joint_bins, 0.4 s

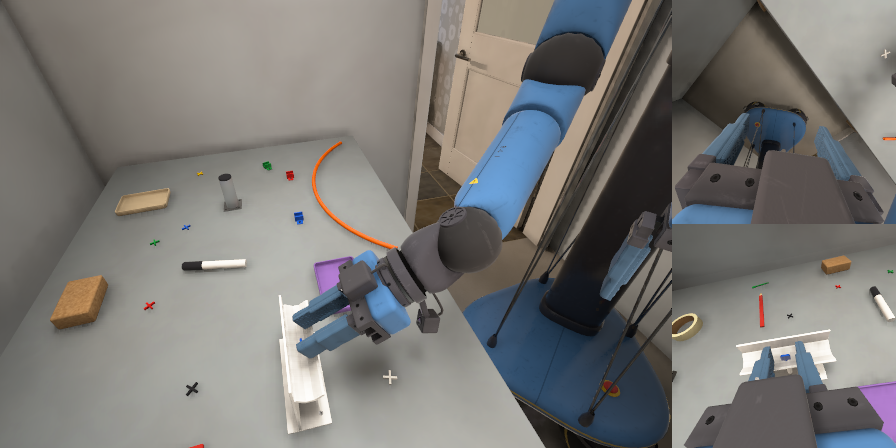R joints -2 29 47 -60 -40 75, 740 -320 107, 68 -53 -50, -61 -79 0, 32. L joints -26 27 86 0 -113 26, 533 -8 193, 0 0 -100, 0 -100 0, 94. Torso joints 747. Camera 896 -121 478, -58 -52 -62, -64 77 -5

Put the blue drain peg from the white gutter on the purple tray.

130 138 105 114 136 145 88 128 128 127 128 128 128 255 128
